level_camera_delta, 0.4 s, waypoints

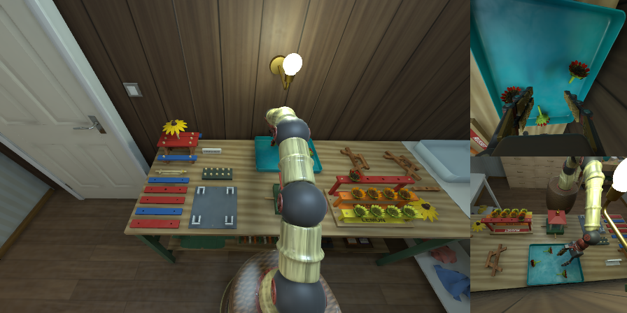R 308 819 840, 38 91 15, -11 -11 99, 70. Base. Camera 927, 0 75 67, 100 0 0

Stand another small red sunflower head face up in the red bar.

R441513569505496477500 B500500500
